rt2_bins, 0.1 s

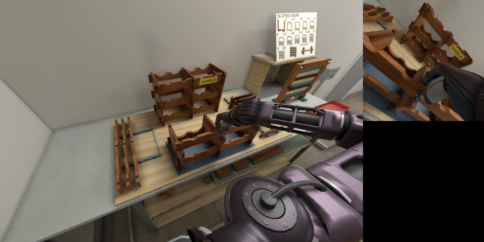R 295 -453 1002, -1 -7 -100, 93 -38 2, 6, tips 13 29 104, 20 48 105, 6 48 105, -9 36 47, -18 33 46. Base. Head -42 42. Camera 112 -59 1416, 56 -49 -67, -66 -75 0

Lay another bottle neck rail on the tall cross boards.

0 128 128 125 128 128 128 255 128 128 128 128 128 128 128 128 128 128 128 128 128 128 128 128 128 128 128 128
